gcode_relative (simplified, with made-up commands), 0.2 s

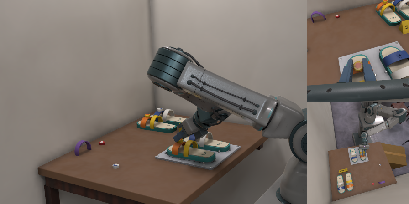R 576 -234 73, 76 -17 -63, -22 -98 0, 21. Base. Camera -275 1163 665, 54 -79 -27, -83 -55 -5

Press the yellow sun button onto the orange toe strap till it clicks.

G91 G1 X0.2 Y0.0 Z-2.1 A0.0 B0.0 C0.0 S0.0
